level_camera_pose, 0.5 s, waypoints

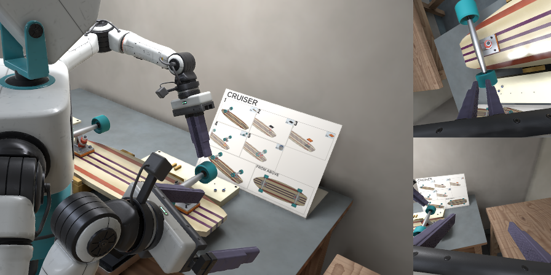R 59 415 530, 65 43 63, 62 19 -76, 128. L 40 561 1032, 32 89 -32, -63 45 63, 17. Base. Camera 748, 4 44 90, 100 -8 0
R515604382565543563562519424128 L510640508532589468437545563017 B500500500

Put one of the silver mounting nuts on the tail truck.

L521652518511598486447518583017
